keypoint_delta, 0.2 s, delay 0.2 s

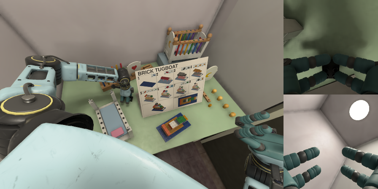R 264 190 68, -37 -85 38, 75 -51 -42, 34, tips 19 -25 109, 19 25 109, -19 25 110, -19 -25 110. L -97 647 385, 0 100 1, 21 0 98, 3, tips 19 11 106, 19 -8 105, -19 -14 109, -19 14 109. Base. Head 29 57. Camera 659, 0 84 54, 100 0 0

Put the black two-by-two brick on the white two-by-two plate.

R500500500496502502503498498t500500501i500500501m500500500r500500500 L500475500499499495501499504t500490492i500513487m500520482r500480482 B500500500
